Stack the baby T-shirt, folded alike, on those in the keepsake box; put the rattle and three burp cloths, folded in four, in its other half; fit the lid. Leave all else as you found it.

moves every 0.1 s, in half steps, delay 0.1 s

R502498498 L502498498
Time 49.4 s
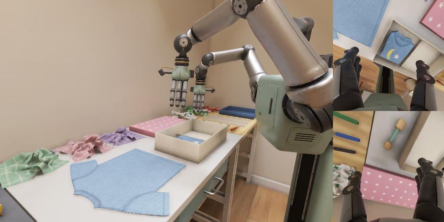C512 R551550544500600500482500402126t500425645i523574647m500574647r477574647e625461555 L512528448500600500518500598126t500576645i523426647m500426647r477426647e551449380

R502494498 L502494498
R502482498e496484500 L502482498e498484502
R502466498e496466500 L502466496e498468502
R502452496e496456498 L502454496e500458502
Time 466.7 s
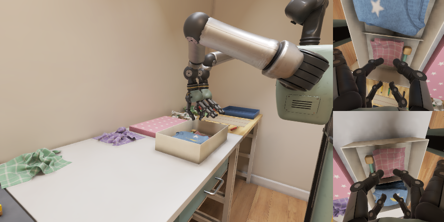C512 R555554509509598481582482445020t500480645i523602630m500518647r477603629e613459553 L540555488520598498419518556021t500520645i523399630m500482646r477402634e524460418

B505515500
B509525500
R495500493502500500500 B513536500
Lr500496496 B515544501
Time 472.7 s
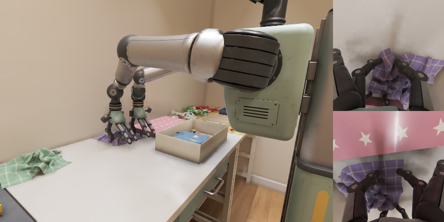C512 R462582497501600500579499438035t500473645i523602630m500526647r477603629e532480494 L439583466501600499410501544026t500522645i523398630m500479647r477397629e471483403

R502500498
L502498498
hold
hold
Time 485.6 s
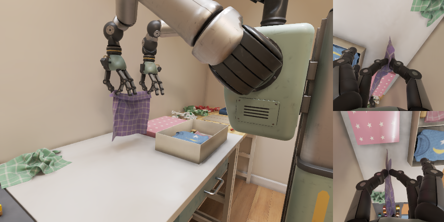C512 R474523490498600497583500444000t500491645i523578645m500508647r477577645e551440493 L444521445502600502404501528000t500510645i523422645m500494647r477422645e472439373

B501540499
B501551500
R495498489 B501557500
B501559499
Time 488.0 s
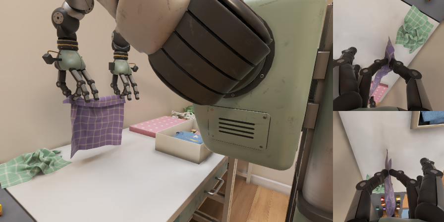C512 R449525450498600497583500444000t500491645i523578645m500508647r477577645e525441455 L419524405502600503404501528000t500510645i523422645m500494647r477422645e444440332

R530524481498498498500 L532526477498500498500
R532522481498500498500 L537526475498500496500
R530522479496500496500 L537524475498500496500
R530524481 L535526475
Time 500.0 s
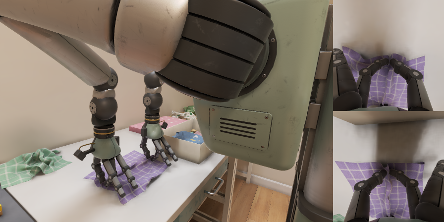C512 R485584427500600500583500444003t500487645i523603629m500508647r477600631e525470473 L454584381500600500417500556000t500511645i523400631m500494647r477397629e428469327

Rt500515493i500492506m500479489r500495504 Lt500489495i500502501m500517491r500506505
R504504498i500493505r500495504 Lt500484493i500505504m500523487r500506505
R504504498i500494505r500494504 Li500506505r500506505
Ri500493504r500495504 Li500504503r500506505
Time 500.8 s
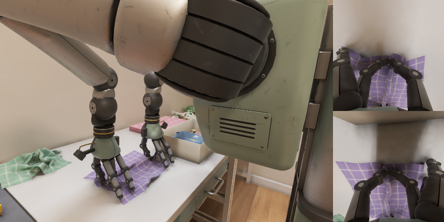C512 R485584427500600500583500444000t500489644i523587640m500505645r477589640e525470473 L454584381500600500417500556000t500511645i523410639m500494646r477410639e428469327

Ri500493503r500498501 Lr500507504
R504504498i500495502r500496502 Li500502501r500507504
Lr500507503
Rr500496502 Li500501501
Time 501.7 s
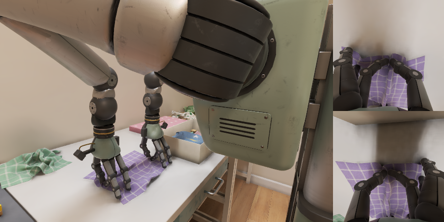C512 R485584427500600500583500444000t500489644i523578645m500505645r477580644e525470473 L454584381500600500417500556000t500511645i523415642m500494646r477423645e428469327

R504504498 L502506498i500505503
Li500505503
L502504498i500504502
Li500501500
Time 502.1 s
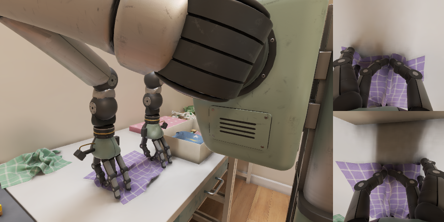C512 R485584427500600500583500444000t500489644i523578645m500505645r477578645e525470473 L454584381500600500417500556000t500511645i523419644m500494646r477423645e428469327

hold
Li500501500
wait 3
R504498500 L502496496
R504488500498500500500 L502488496
R502474498 L502472498502500500500
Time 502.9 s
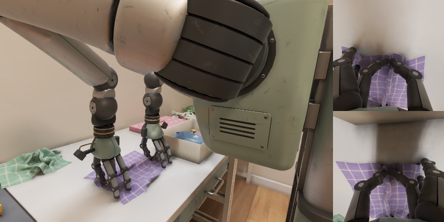C512 R485584427500600500583500444000t500489644i523578645m500505645r477578645e525470473 L454584380500600500417501556000t500511645i523422645m500494647r477423645e428468327

R502460498 L504460498
R500448498500502502500 L502450496502502498500
R502444496498504502500 L498444498502504498500
R502442496498506500500 L494438497500506500500
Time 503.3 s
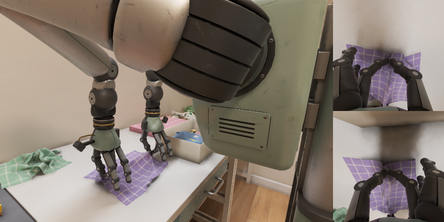C512 R485576427499600498583500444000t500489644i523578645m500505646r477578645e529466474 L454576380501600501418500557000t500511645i523422645m500494647r477423645e428464323

R501438492500508500500 L490436497500508500500e514458477
R501440488500508502500 L488440499500510500500
R499444488500510502500e513466491 L484444498500510500500
R500454484498512500500e507472491 L482454500500512500500
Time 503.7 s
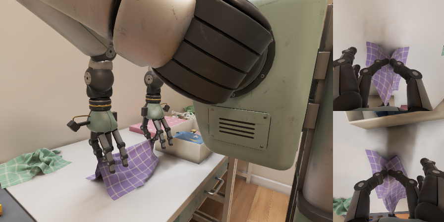C512 R485562425499600498579500439000t500489644i523578645m500505646r477578645e534458474 L452563380501600502421500561000t500511645i523422645m500494647r477423645e431455317

R500464482498516500500e503482490 L480464502500516500500
R500472478500520500500 L478472504500520500500
R501476472500524500500 L474474503500524500500
R501480468500526500500 L470478503500524500500
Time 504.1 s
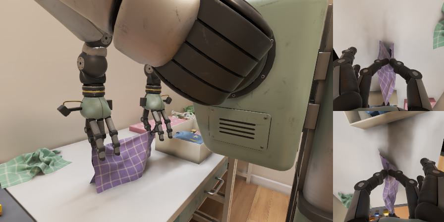C512 R485554421498600497571499430000t500489644i523578645m500505646r477578645e535453471 L447554381501600502429500571000t500511645i523422645m500494647r477423645e433451313

R501480464500526500500 L468480503500526500500
R502482460500526500500 L468482503500526500500
R502486458500526500500 L467486505500526500500
R500488458500526502500 L469488505500526500500
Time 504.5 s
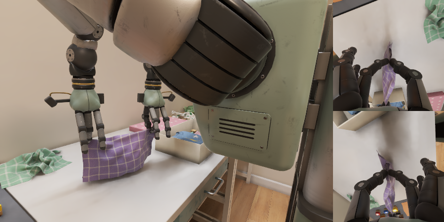C512 R485550414498600497556499417000t500490644i523578645m500505646r477578645e531451468 L439550382502600501444500583000t500511645i523422645m500494647r477423645e434449312

R500492458500526502500 L471490505500526502500
R498496458500526500500 L473494505500526502500
R496498459500526500500 L477498506500526500500
R494498461500526500500e471494469 L477498506500526500500e505494513
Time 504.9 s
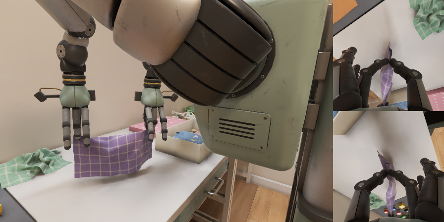C512 R484548404497600498538499408000t500490644i523578645m500505646r477578645e525450462 L432548383502600501462500593000t500511645i523422645m500494647r477423645e434448313

R492498459500526500500 L477498506500526500500e505492515
R492498457500526500500 L479498508500526500500e503498514
R492500457500526500500 L481500510502526500500e495512514
R490500459500526502500 L481498510502526502500e491518511
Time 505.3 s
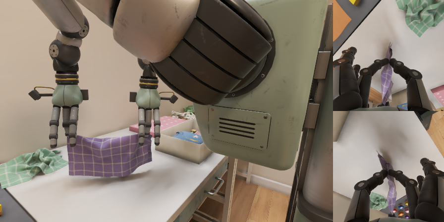C512 R482548395497600499518500402000t500490644i523578645m500505646r477578645e519449455 L427548384502600500482500598000t500511645i523422645m500494647r477423645e435446315

R488500459500526502500 L483498508500526502500
R490500459500524500500 L489500509500526500500
R490498459500524500500 L493498511500526500500
R488498461500526502500 L495498510500526500500
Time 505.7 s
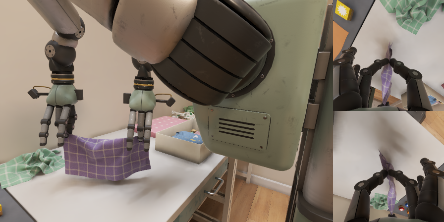C512 R479548386497600500499500400000t500490644i523578645m500505646r477578645e512450448 L423548387502600500502500600000t500511645i523422645m500494647r477423645e434448317

R488500463500526502500 L499498510500526500500
R490500463500526502500 L501500510500526500500e499508514
R489500465500526500500 L503500510500526502500e493516511
R487502467500526500500 L503500510500524500500
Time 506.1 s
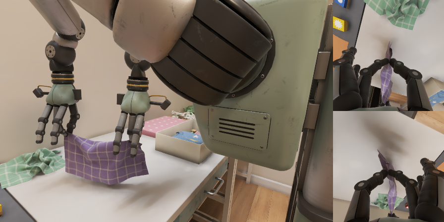C512 R476548377497600500479500402000t500490644i523578645m500505646r477578645e507451440 L422549389502600500523500597000t500511645i523422645m500494647r477423645e435448320

R485504466500526502500 L503502512500524500500
R485504466500526502500e488494461 L505504515500526500500
R485502468500526502500e494482457 L506504517500526500500
R486502475500522502500e493492467 L505502515500524500500
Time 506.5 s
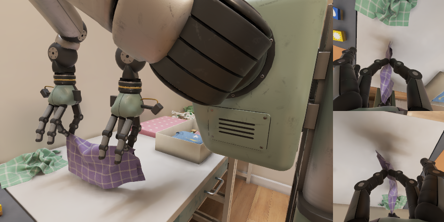C512 R472549370498600501459500409000t500490644i523578645m500505646r477578645e503452432 L422549392502600499541500591000t500510645i523422645m500494647r477423645e435449323

R490502479500518500500e490504477 L505502513502520500500
R494502483500514500500 L505500511502514500500
R495502489498510502500 L503500506500508502500
L502498504500504502500
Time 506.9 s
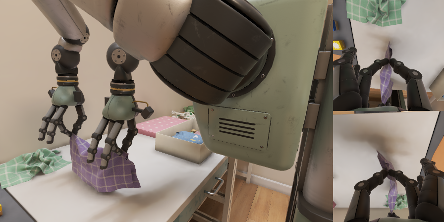C512 R469550364498600502446500416000t500490644i523578645m500505646r477578645e501451425 L422550394502600499555499584000t500510645i523422645m500494647r477423645e436449326

R502498500500502500500 L504498502500502500500
hold
hold
hold
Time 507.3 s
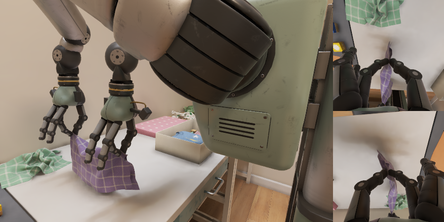C512 R469550364498600502444500417000t500490644i523578645m500505646r477578645e500451425 L422550395502600499556500583000t500510645i523422645m500494647r477423645e436449327

hold
hold
hold
hold
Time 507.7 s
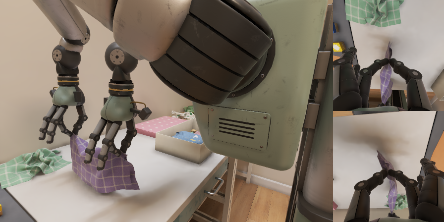C512 R469550364498600502444500417000t500490644i523578645m500505646r477578645e500451425 L422550395502600499556500583000t500510645i523422645m500494647r477423645e436449327

hold
L502498500
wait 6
R506502503 L506502503
R510508505500500502500 L507508507498500502500
R511514511498500502500 L509514513
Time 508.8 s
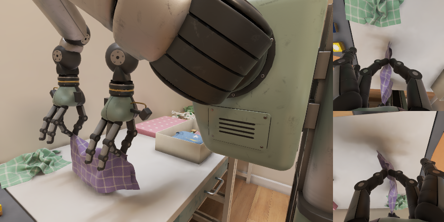C512 R469550364497600502444500417000t500490644i523578645m500505646r477578645e500452425 L423551395502600499556500583000t500510645i523422645m500494647r477423645e436449327

R515518515496500504500 L512516519496500504500
R518518520496500504500 L516518524496500504500
R522516526496500504500 L519518528496498504500
R523514528 L521514530
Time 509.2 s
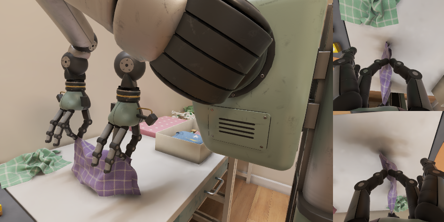C512 R472554368495600499444497417000t500490644i523578645m500505646r477578645e501454430 L425555399500600496556504583000t500510645i523422645m500494647r477423645e437451333

R525512531498500502500 L523512530498500504500
R523512530496500502500 L523512528496502504500
R523514530496500502500 L523514528
R521516528496500504500e515510536 L521516528496500502500
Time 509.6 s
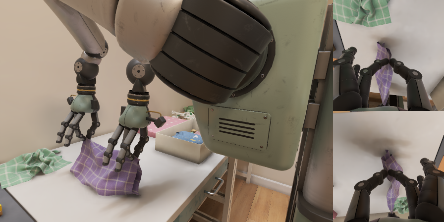C512 R477558375493600496444493417000t500490644i523578645m500505646r477578645e504457441 L430559407498600493556507582000t500510645i523422645m500494647r477423645e440454344

R520520524e513510533 L520520526496500504500
R520522524496498502500e513514533 L518522524498500504500
R518524524496498502500 L518524522498500504500
R518526522496500504500 L518526522496500504500
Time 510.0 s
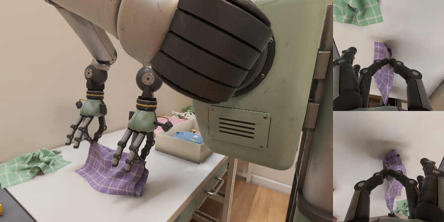C512 R480563380491599493445490417000t500490644i523578645m500505646r477578645e506458447 L433563412496599491556510582000t500510645i523422645m500494647r477423645e442457350

R518528522496500504500 L518528524496500504500
R516526524496500504500 L518528524
R518528522496500502500 L516528522498500504500
R518528522496500502500 L518528522496500504500
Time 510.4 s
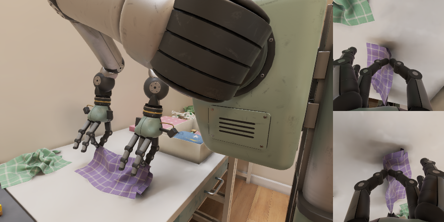C512 R484569385489599490445486418000t500490644i523578645m500505646r477578645e509463454 L437570417494599488556514582000t500510645i523422645m500494647r477423645e446461359

R518526522496500504500 L518526522496500504500
R518524522496500504500 L518526522496500504500
R518526522496500504500 L518526522496500504500
R516526522496500504500 L518526522e521544536
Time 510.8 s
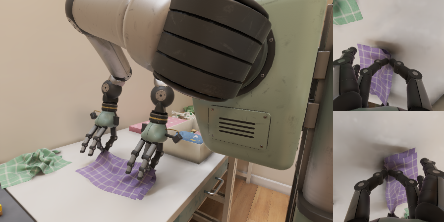C512 R487575391487598487446482418000t500490644i523578645m500505646r477578645e513469461 L440576422491598484555518581000t500510645i523422645m500494647r477423645e451467367

R518522522496500502500 L518522522498500502500e521542532
R516518522496500502500 L516518520496500504500e529534533
R514512517 L514512519
R513508513498500502500 L513506513
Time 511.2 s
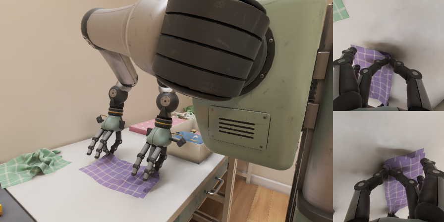C512 R491580396485598484446478419000t500490644i523578645m500505646r477578645e519474469 L444581427489598481555522581000t500510645i523422645m500494647r477423645e457475374

R509504509 L509504507
L506502503500500500500
hold
L500498498
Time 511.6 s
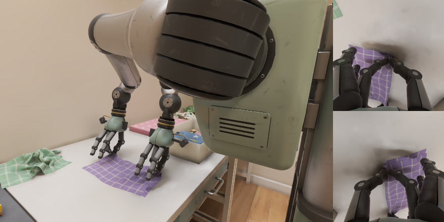C512 R492581398485597483446477419000t500490644i523578645m500505646r477578645e522476472 L445582430489597480555522581000t500510645i523422645m500494647r477423645e459477377

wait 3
L500498496
hold
R498498498 L500498496
hold
hold
